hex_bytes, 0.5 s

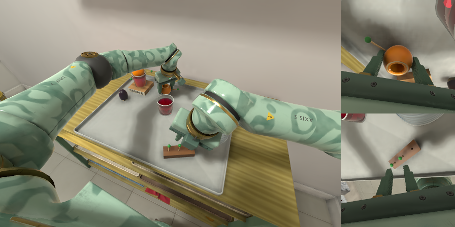R 39 356 217, -20 94 28, 88 30 -37, 24. L -27 449 579, -13 96 23, -86 1 -51, 59. Base. Head 26 48. Camera 491, 0 74 67, 100 0 0

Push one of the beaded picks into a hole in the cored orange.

800800800800800800C7880A8048477F57FA8047C3800800800800800
